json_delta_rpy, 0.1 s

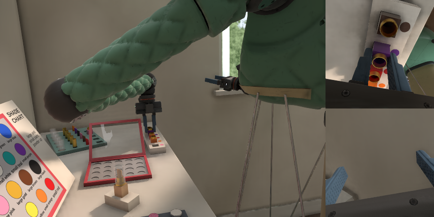R 510 -449 1004, 99 -2 17, -2 -100 1, 110. L 595 11 831, -10 10 -99, -70 -71 0, 24. Base. Camera -110 883 1155, 57 -79 -20, -82 -58 -5

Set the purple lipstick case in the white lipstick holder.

{"left": {"position": {"x": 0.1, "y": 0.0, "z": -2.2}, "grip": 0.17}}
